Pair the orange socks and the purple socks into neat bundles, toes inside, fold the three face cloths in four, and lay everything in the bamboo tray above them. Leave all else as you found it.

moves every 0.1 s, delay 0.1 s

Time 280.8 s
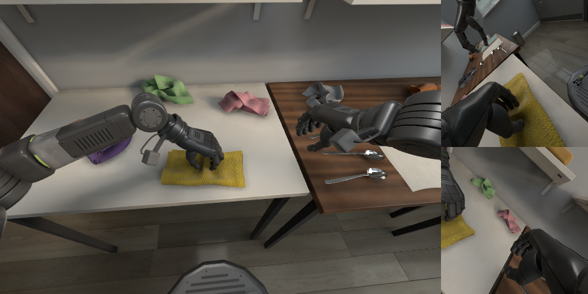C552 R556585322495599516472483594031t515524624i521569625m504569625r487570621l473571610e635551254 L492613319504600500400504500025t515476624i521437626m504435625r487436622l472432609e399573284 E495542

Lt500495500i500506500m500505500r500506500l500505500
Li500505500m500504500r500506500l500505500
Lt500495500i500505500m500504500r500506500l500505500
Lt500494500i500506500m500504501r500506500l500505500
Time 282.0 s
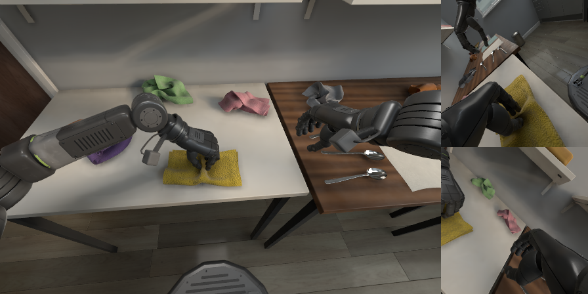C552 R556585322495599516472483594031t515524624i521569625m504569625r487570621l473571610e634551254 L492613319504600501400504500010t514474625i521448626m504449626r487453622l472450609e399573284 E495542

Lt504467488i498517492m501508495
Lt504465486i498519491m501509495
Lm501510495
hold
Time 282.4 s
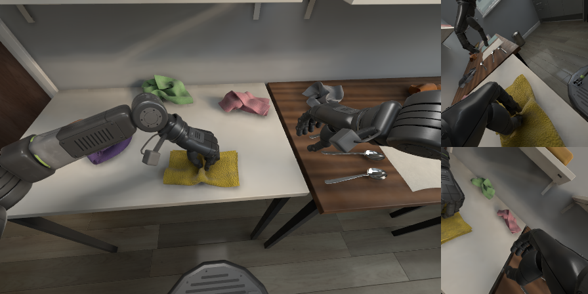C552 R556585322495599516472483594031t515524624i521569625m504569625r487570621l473571610e635551254 L492613319504600500400504500005t514469624i521450626m504449626r487453622l472451609e399573284 E495542

hold
L498503499i498519491
hold
hold
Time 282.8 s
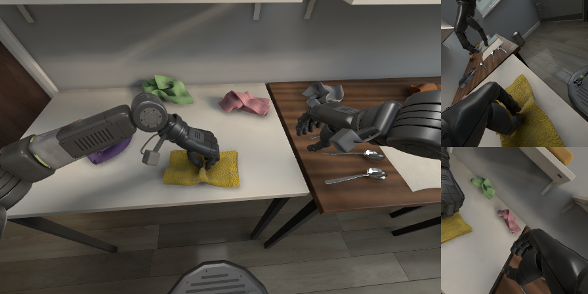C552 R556585322495599516472483594031t515524624i521569625m504569625r487570621l473571610e635551254 L492613319504600501400504500004t515468624i522450626m505448626r487453622l472451609e399573284 E495542

hold
hold
hold
hold
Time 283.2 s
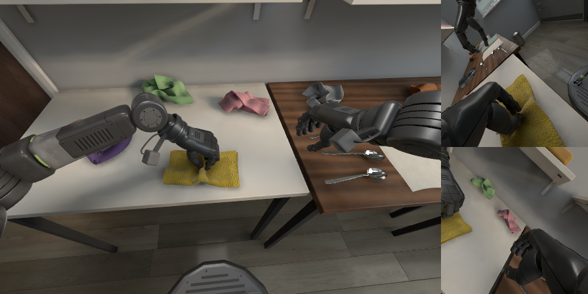C552 R556585322495599516472483594031t515524624i521569625m504569625r487570621l473571610e635551254 L492613319504600501400504500004t515468624i522450626m505448626r487453622l472451609e399573284 E495542

hold
hold
hold
hold
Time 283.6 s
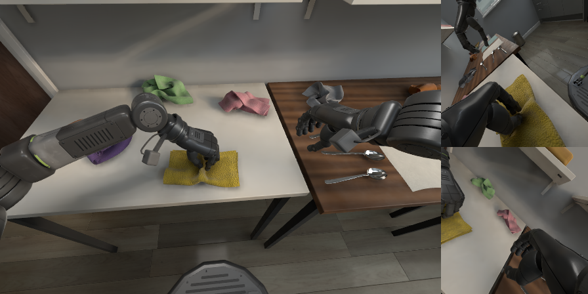C552 R556585322495599516472483594031t515524624i521569625m504569625r487570621l473571610e635551254 L492613319504600501400504500004t515468624i522450626m505448626r487453622l472451609e399573284 E495542

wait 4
L498499498
L498494498
L498488498t504468487
L499484499500500501500
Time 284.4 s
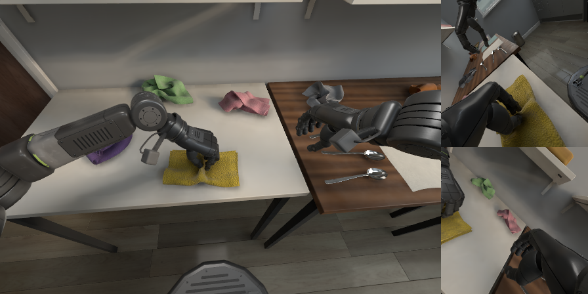C552 R556585322495599516472483594031t515524624i521569625m504569625r487570621l473571610e635551253 L491611319503600500400503500004t515468624i522450626m505448626r487453622l472451609e399572284 E495542

L499481499
L500480499t504468487
L499479499
L500478499500500501500
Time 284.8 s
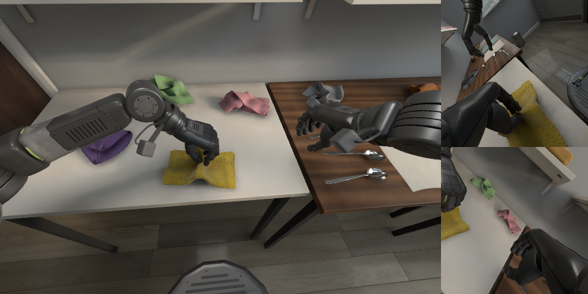C552 R556585322495599516472483594031t515524624i521569625m504569625r487570621l473571610e635551253 L491604319503600500400503500004t515468624i522449626m505448626r487453622l472451609e399568285 E495542

L499478499m499511495
L500478499
L499477499e501486503
L499477499499500500500t504467486m502511494
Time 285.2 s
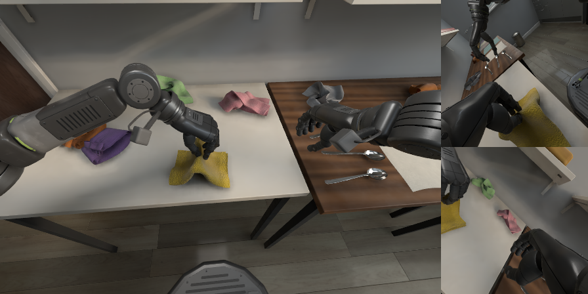C552 R556585322495599516472483594031t515524624i521569625m504569625r487570621l473571610e635551253 L491595319502600500400502500004t515468625i522449626m502449626r487453622l472451609e400564286 E495542

L499477499499500501500
L500478499
L500479499m502512494
L499480499
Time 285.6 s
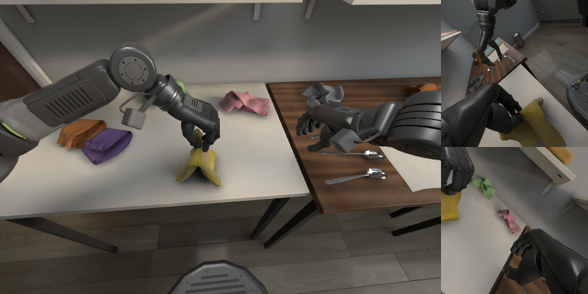C552 R556585322495599516472483594031t515524624i521569625m504569625r487570621l473571610e635551253 L491587319501600499400501500004t515468625i522449626m503449626r487453622l472451609e401559288 E495542

L499481499500500501500
L499482499
L499485498
L499486499
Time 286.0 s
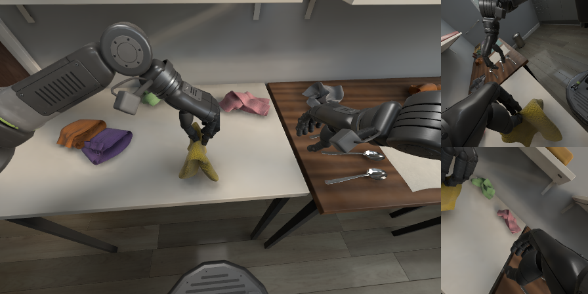C552 R556585322495599516472483594031t515524624i521569625m504569625r487570621l473571610e635551253 L491580319500600499400500500004t515468625i522449626m504449627r488453622l472451609e402555289 E495542

L499491499
hold
hold
hold
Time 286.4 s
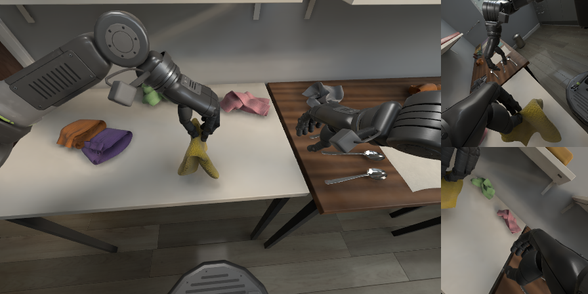C552 R556585322495599516472483594031t515524624i521569625m504569625r487570621l473571610e635551253 L491578319500600499400500500004t515468625i522449626m504449627r488453622l472451609e402554289 E495542

hold
hold
hold
hold
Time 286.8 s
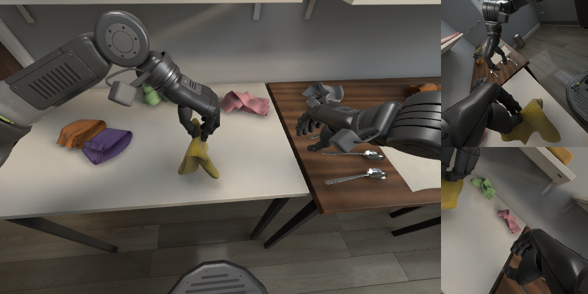C552 R556585322495599516472483594031t515524624i521569625m504569625r487570621l473571610e635551253 L491578319500600499400500500004t515468625i522449626m504449627r488453622l472451609e402554289 E495542

hold
hold
hold
hold
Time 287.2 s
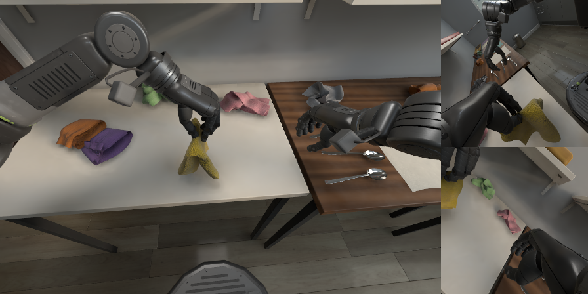C552 R556585322495599516472483594031t515524624i521569625m504569625r487570621l473571610e635551253 L491578319500600499400500500004t515468625i522449626m504449627r488453622l472451609e402554289 E495542

hold
hold
hold
hold
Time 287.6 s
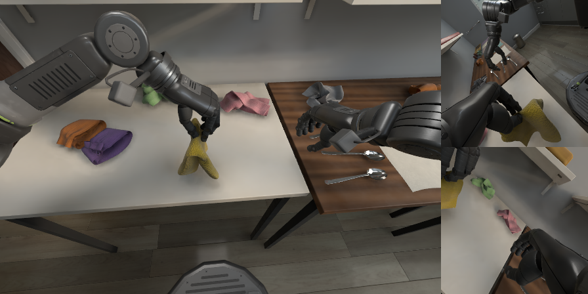C552 R556585322495599516472483594031t515524624i521569625m504569625r487570621l473571610e635551253 L491578319500600499400500500004t515468625i522449626m504449627r488453622l472451609e402554289 E495542

hold
hold
hold
hold
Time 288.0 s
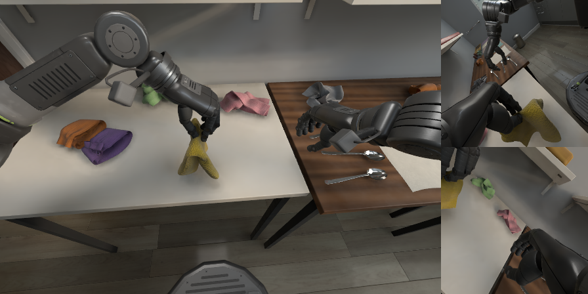C552 R556585322495599516472483594031t515524624i521569625m504569625r487570621l473571610e635551253 L491578319500600499400500500004t515468625i522449626m504449627r488453622l472451609e402554289 E495542

L497497500501497499500
L495494501501494498500
L493492501501491498500
L493491501500490497500
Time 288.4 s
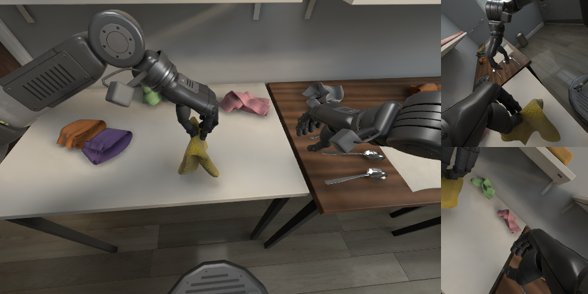C552 R556585322495599516472483594031t515524624i521569625m504569625r487570621l473571610e635551253 L490577319502600500400502493004t515468625i522449626m504449627r488453622l472451609e400554287 E495542

L493491502500490497500e489495492
L492491502501490497500
L491491502501489497500
L491491502501489497500
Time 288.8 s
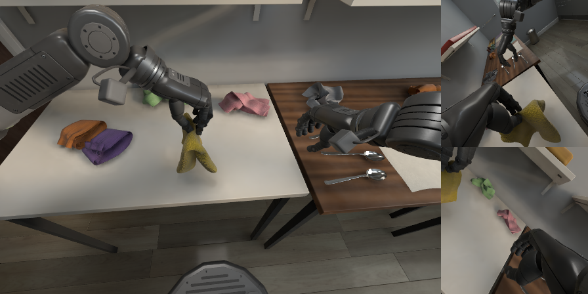C552 R556585322495599516472483594031t515524624i521569625m504569625r487570621l473571610e635551253 L488574321506600501402506479004t514467625i522449626m504448627r487453622l472451609e395553284 E495542

L491489503501488497500
L491489502502488497500
L490488502502487496500
L489488502502487496500
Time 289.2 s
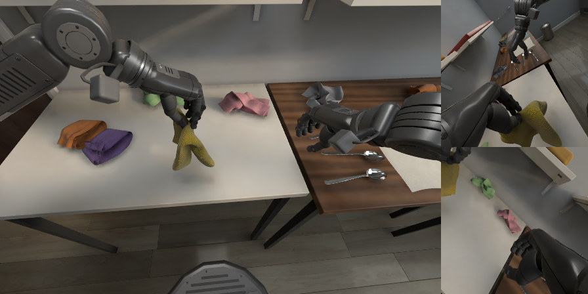C552 R556585322495599516472483594031t515524624i521569625m504569625r487570621l473571610e635551253 L484570322510599504408511463004t513467624i522449626m504448627r487452622l472451609e391551281 E495542

L489488503502487497500
L489488503502487497500
L489488502502486497500
L488487502502486497500
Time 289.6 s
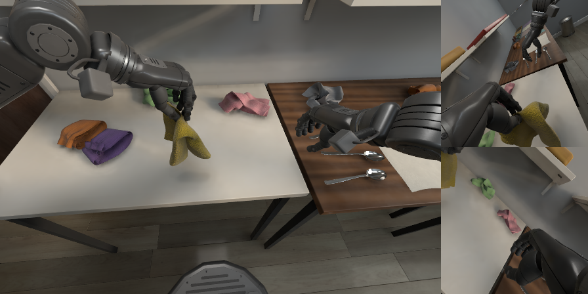C552 R556585322495599516472483594031t515524624i521569625m504569625r487570621l473571610e635551253 L480566324513599509416516448004t513467624i522450626m504448627r487452622l472451609e387550277 E495542

L488487502502486497500
L488487503502486497500e491491490
L488488502502486497500
L487487502502486498500
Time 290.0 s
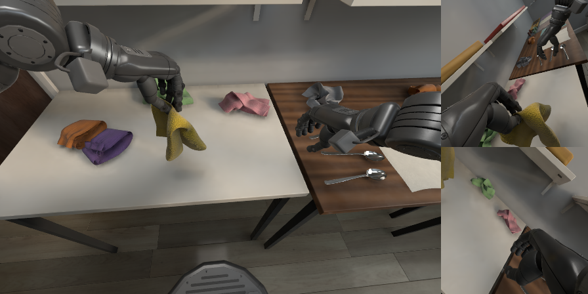C552 R556585322495599516472483594031t515524624i521569625m504569625r487570621l473571610e635551254 L476561325515598514429520433004t512467624i522450626m504448627r487452622l472451609e384547273 E495542

L487487502502487498500
L487486502503486498500
L487487502503486498500
L488487501503486498500
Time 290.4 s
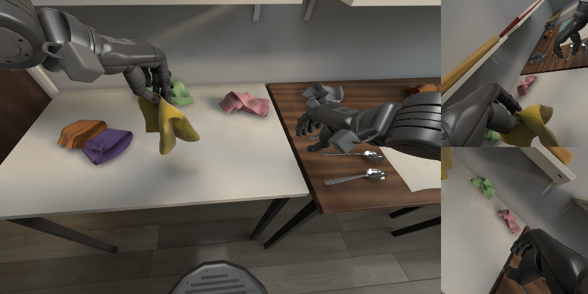C552 R556585322495599516472483594031t515524624i521569625m504569625r487570621l473571610e635551254 L471556327514597520443525422003t511467624i522450626m505448627r487451623l472451609e382544270 E495542

L487487502503486498500
L487488502503486499500
L487488502503486499500
L488488501503486499500
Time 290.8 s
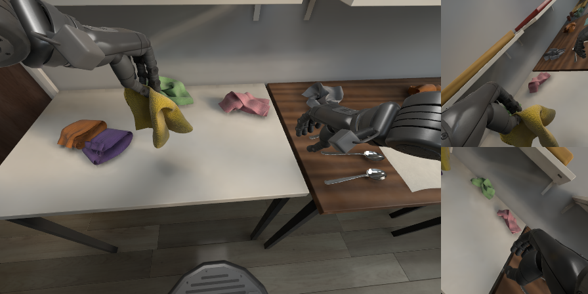C552 R556585322495599516472483594031t515524624i521569625m504569625r487570621l473571610e635551254 L466552328512596526459529413003t510467624i522450626m505447627r487451623l472451609e381542269 E495542

L488488501504486499500
L488489500504487499500
L488489501504487499500
L488489501503487499500
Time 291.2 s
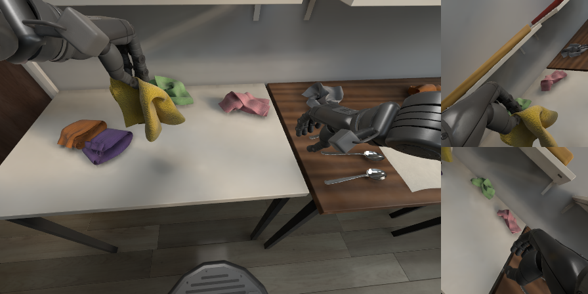C552 R556585322495599516472483594031t515524624i521569625m504569625r487570621l473571610e635551254 L461548329508594533476534409003t509467624i522450626m505447627r487450623l472451609e381539268 E495542

L489489501503488499500e503490500
L489490500503488500500e501490499
L490491500503488500500t509468487r501507497
L490491500503489500500
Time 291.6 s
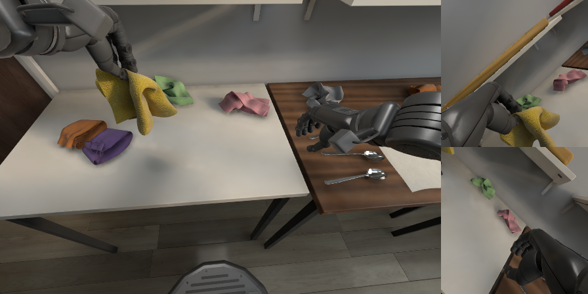C552 R556585322495599516472483594031t515524624i521569625m504569625r487570621l473571610e635551254 L457544330503593537491538408003t509467624i522450626m505447627r487450623l472451609e381536268 E495542

L491492500503490500500
L491491500503490500500
L492492500503491500500r502505497
L493493500503492500500
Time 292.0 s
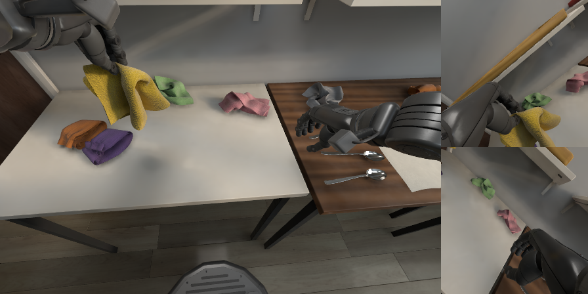C552 R556585322495599516472483594031t515524624i521569625m504569625r487570621l473571610e635551254 L453541331498591541504541409003t508467624i522450625m505447628r487452623l472451609e383534269 E495542

L495496500502495500500
hold
hold
hold
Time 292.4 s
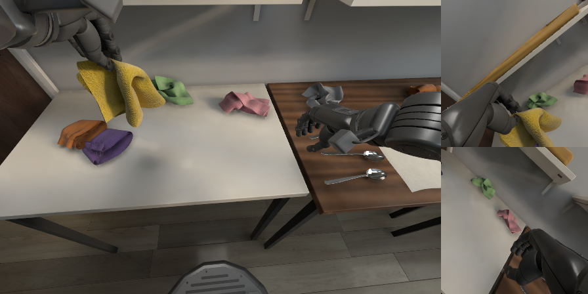C552 R556585322495599516472483594031t515524624i521569625m504569625r487570621l473571610e635551254 L452540331496591542508542410003t508467624i522450625m505447628r487451622l472451609e383533270 E495542

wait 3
R500498499 L499497498
R500494498e500497499 L499493498e501499501
R500488498501500500500e500492498 L499487497e504499502
R499481498e499487498 L500482497e504495502
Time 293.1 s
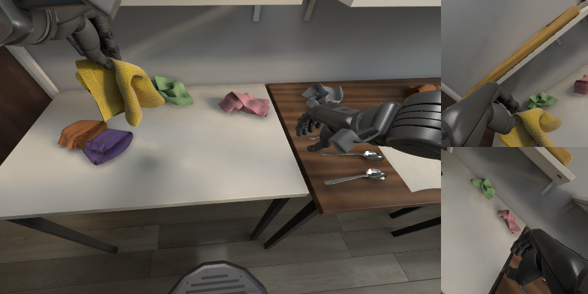C552 R556585323495598517472483594031t515524624i521569625m504569625r487570621l473571610e635551254 L452540332496591542507542410003t508467624i522450625m505447628r487451622l472451609e384535271 E495542

R499477498e499482498 L500477497501500500500e505490500
R500474498e498479498 L500474498e505486500
R500471499e498480499 L500471498e506485501
R499474500e498482499 L499474499e506485500
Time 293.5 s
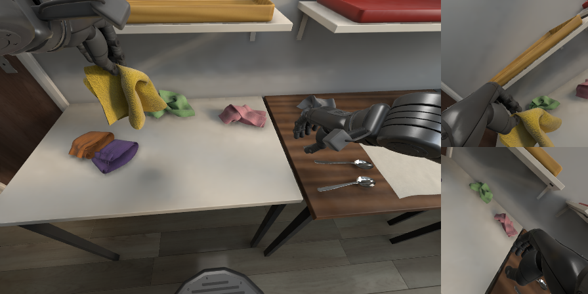C549 R555585328495598517472482594031t515524624i521569625m504569625r487570621l473571610e634554259 L452540337496590543507543410003t508467624i522450625m505447628r487451622l472451609e385540277 E495542

R499474500e498480498 L499474499e505483498
R500474499e499478497 L499475500e504481497
R500474499e499477498 L499474499e505481497
R499477499e499479498 L500477499e503482498
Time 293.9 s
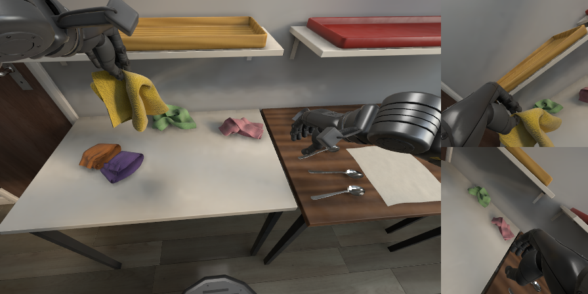C546 R555586334495598517472482594031t515524624i521569625m504569625r487570621l473571610e632557264 L451541342496590543508543410003t508467624i522450625m505447628r487451622l472451609e386544281 E495542

R499479499e499481498 L500479499e503484498
R499478500e499480498 L499479500e503483498
R500476500e499478498 L499476500e503482498
R499477499e499479498 L499477500e503482499
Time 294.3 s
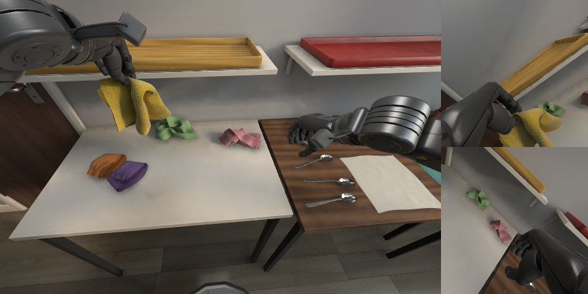C544 R554588338495598517472482594031t515524624i521569625m504569625r487570621l473571610e631559268 L451543347496590543508543410003t508467624i522450625m505447628r487451622l472451609e387547284 E495542

R499478499e499481499 L499478500e504483499
R499477500e499480499 L499477500e504482500
R500476500e499480499 L499477500e504482500
R500479499e499481499 L500480499e504484500
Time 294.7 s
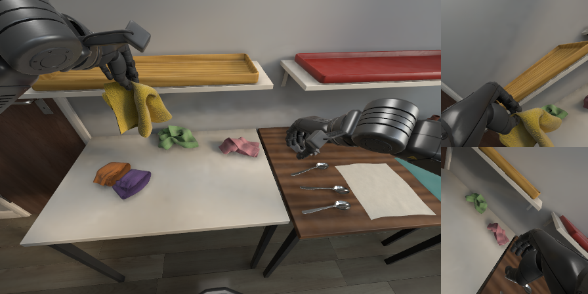C543 R554588341495598517472482594031t515524624i521569625m504569625r487570621l473571610e631560271 L450543350496590543508543410003t508467624i522450625m505447628r487451622l472451609e388550287 E495542

R499480499e499483499 L499480499e504485501
R499478500e499481500 L499478500e504484501
R499479500e499482500 L499479500e504485502
R499480499e499484500 L499481500e504487502
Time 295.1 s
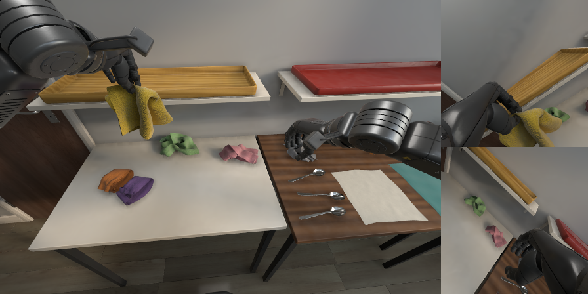C542 R554589343495598517471482594031t515524624i521569625m504569625r487570621l473571610e630562272 L450544352496590543508543410003t508467624i522450625m505447628r487451622l472451609e389553289 E495542

R499480499e499485500 L499480499e505488503
R500481499e499485500 L500481499500500500500e506489503
R500485499e499487500 L500485499e506492503
R500489499e499490499 L499490499e505497503
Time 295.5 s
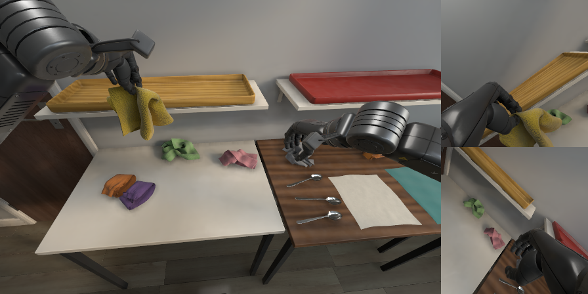C542 R554590344495598517472482594031t515524624i521569625m504569625r487570621l473571610e630564273 L450545353496590543507543410003t508467624i522450625m505447628r487451622l472451609e391556291 E495542

R499494499 Le503501502
R499498499500500500500
hold
hold
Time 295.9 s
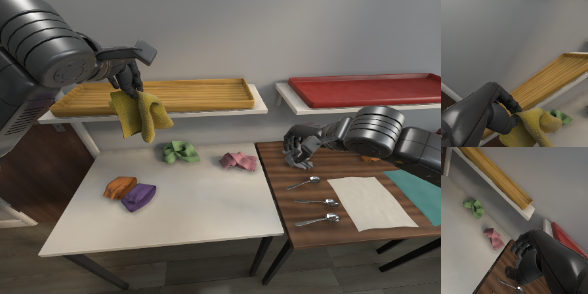C542 R554592344495598517472483594031t515524624i521569625m504569625r487570621l473571610e630565273 L450547353496590542507543410003t508467624i522450625m505447628r487451622l472451609e392559291 E495542

R499497499
hold
hold
hold
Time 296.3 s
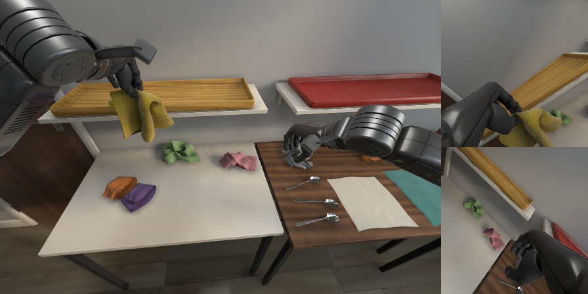C542 R554591344495598517472483594031t515524624i521569625m504569625r487570621l473571610e629565273 L450547353496590543507543410003t508467624i522450625m505447628r487451622l472451609e392559291 E495542

hold
E503491
E509468
E517444
E520433
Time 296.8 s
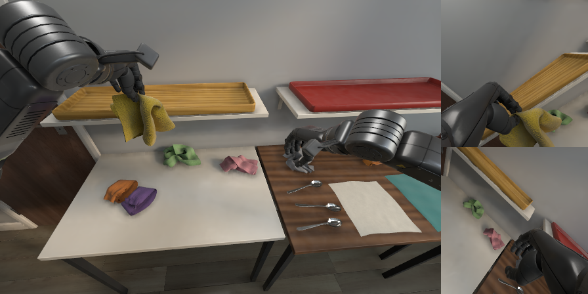C538 R556593343495598517473483595031t515524624i521569625m504569625r487570621l473571610e630567270 L453548353497590543506543410003t508467624i522450625m505447628r487451622l472451609e393560293 E496538

E516445
hold
hold
hold
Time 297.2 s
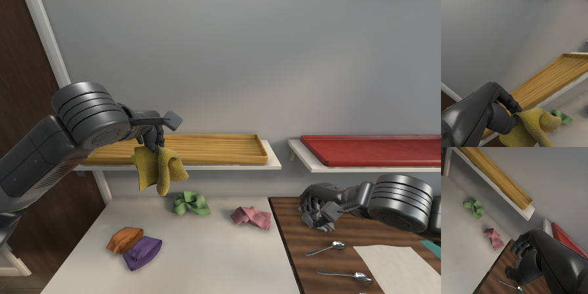C525 R563598338496598517479482596031t515524624i521569625m504569625r487570621l473571610e633572261 L460553355499590543500543410003t508467624i522450625m505447628r487451622l472451609e397565298 E500525

hold
hold
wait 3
B504500500
B515500500
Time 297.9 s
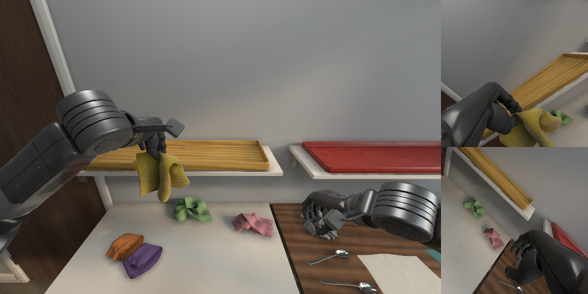C525 R563598338496598517480482596031t515524624i521569625m504569625r487570621l473571610e633572261 L461553355500590543500543410003t508467624i522450625m505447628r487451622l472451609e397565299 E500525

B529500500
B541500500
B547500500
B546500500
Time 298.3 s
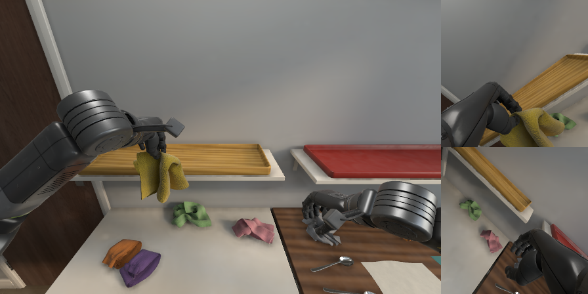C525 R563598339496598518480482596031t515524624i521569625m504569625r487570621l473571610e632572265 L461553356499590543500543410003t508467624i522450625m505447628r487451622l472451609e398566303 E500525

B539500500
B526500500
B511500500
hold
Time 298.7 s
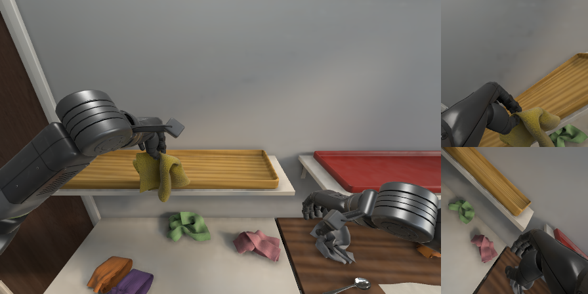C525 R563598336496599516480483596031t515524624i521569625m504569625r487570621l473571610e633571256 L461554353500591542500542409003t508467624i522450625m505447628r487451622l472451609e397565295 E500525

L499497493500499500500
hold
hold
hold
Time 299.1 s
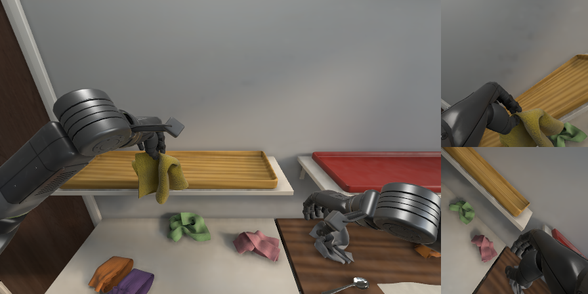C525 R563597338496598518480482596031t515524624i521569625m504569625r487570621l473571610e633572262 L461552355499590543500543410003t508467624i522450625m505447628r487451622l472451609e398565300 E500525

hold
L499499499
hold
hold
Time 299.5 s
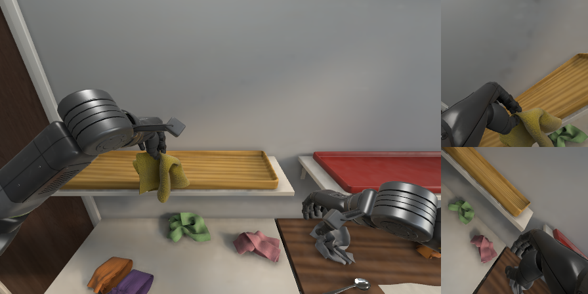C525 R563598337496598517480483596031t515524624i521569625m504569625r487570621l473571610e633572260 L461553355499591542500542409003t508467624i522451625m505447628r487451622l472451609e398565298 E500525

hold
hold
hold
hold
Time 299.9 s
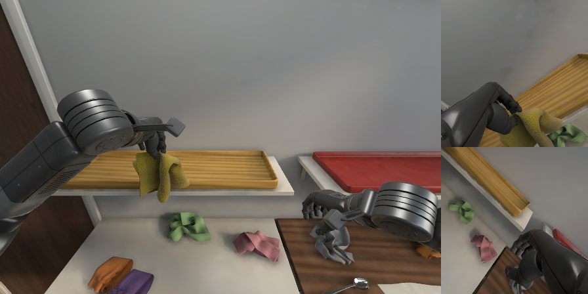C525 R563598338496598517480482596031t515524624i521569625m504569625r487570621l473571610e633572260 L461553355499591542500542409003t508467624i522451625m505447628r487451622l472451609e398565299 E500525

hold
hold
hold
hold
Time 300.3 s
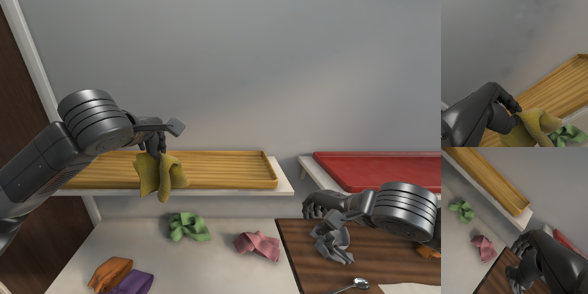C525 R563598338496598517480483596031t515524624i521569625m504569625r487570621l473571610e633572260 L461553355499591542500542409003t508467624i522451625m505447628r487451622l472451609e398565299 E500525

hold
hold
hold
hold
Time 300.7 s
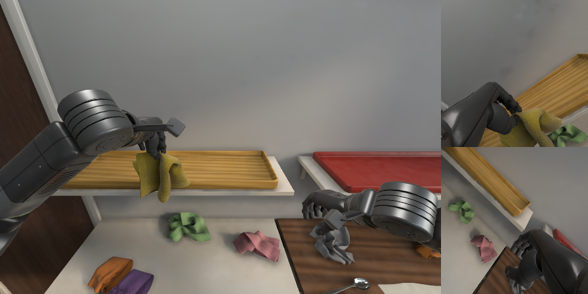C525 R563598338496598517480483596031t515524624i521569625m504569625r487570621l473571610e633572260 L461553355499591542500542409003t508467624i522451625m505447628r487451622l472451609e398565299 E500525

hold
hold
hold
hold
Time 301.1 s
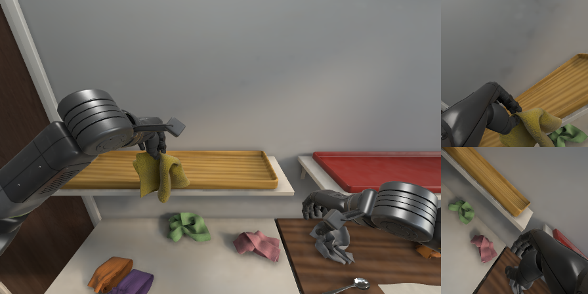C525 R563598338496598517480482596031t515524624i521569625m504569625r487570621l473571610e633572260 L461553355499591542500542409003t508467624i522451625m505447628r487451622l472451609e398565299 E500525

hold
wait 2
L501497506
L502495513
L503494519
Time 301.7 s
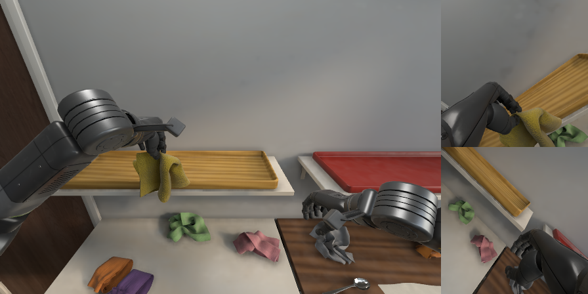C525 R563598338496598517480482596031t515524624i521569625m504569625r487570621l473571610e633572260 L461553357499591542500542409003t508467624i522451625m505447628r487451622l472451609e399565300 E500525

L504494522
L505494525
L505493526
L506494527501501499500
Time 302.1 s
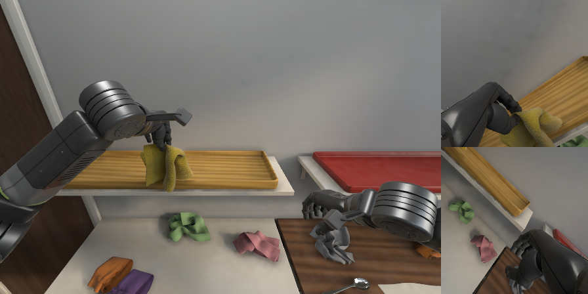C525 R563598338496598517480483596031t515524624i521569625m504569625r487570621l473571610e633572260 L463551366499591542500542409003t508467624i522451625m505447628r487451622l472451609e403563302 E500525

L506495529
L506497531
L506497532
L507499533
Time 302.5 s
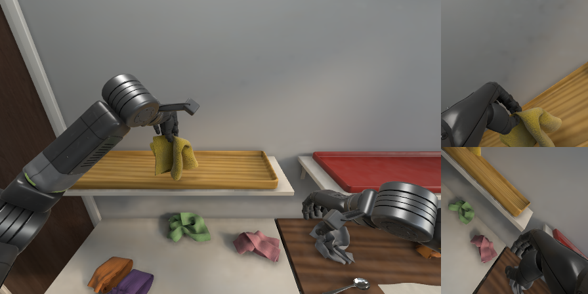C525 R563598337496598517480482596031t515524624i521569625m504569625r487570621l473571610e633572260 L466549378500591542500542409003t508467624i522451625m505447628r487451622l472451609e410562306 E500525

L507500535
L508501535e521492508
L508501535
L507502533
